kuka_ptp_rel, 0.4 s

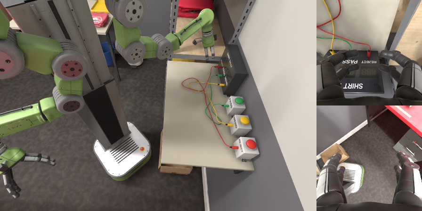R joints 99 -57 68 87 93 -142 49, 192 -390 90, 59 14 -79, 15 -99 -7, 126, tips 18 -74 147, 18 74 147, -18 74 147, -18 -74 147. L joints 85 -2 61 49 50 -112 -91, 180 717 131, 25 25 -94, -71 71 0, 45, tips 19 31 131, 18 -31 131, -18 -31 130, -18 31 130. Torso joints 844. Base. Camera 602 -109 776, -42 39 -82, 65 76 2

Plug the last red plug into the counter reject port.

END
